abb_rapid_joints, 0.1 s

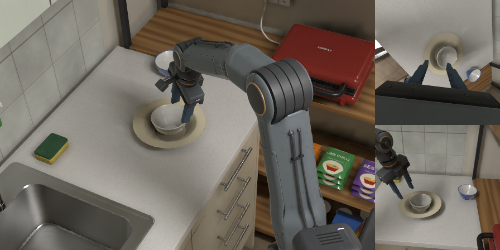R joints 36 13 107 1 41 90, 540 -355 168, 27 -19 -94, 76 -56 33, 60. Torso joints 628. Camera -141 791 1389, 36 -62 -69, -88 -46 -4
MoveAbsJ [35.8,13.1,106.6,0.6,41.1,90.0], vmax, fine, tool0;
g_MoveTo 59.6;
Set_torso [628.3];

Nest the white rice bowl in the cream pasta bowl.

MoveAbsJ [35.6,13.0,106.2,0.0,42.0,90.6], vmax, fine, tool0;
g_MoveTo 99.6;
